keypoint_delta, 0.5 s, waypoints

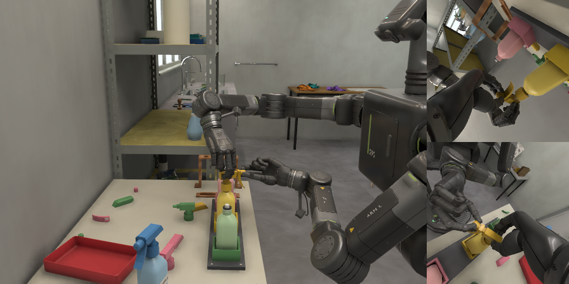R 36 372 1010, -1 100 1, 44 1 -90, 13, tips 15 32 124, 24 60 126, 6 60 125, -10 40 64, -21 39 58. L 99 380 1033, -96 -17 -23, 24 -1 -97, 7, tips 15 -37 124, 24 -59 125, 6 -60 125, -10 -40 63, -21 -39 57. Base. Camera 564, 0 26 97, 100 0 0

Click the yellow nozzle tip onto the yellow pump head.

R500500500505499489494499511t503525490i498486495m500489495r500500494l501501495 L501500500498500507501499493t503478491i497512496m500511495r500500495l500499496 B500500500
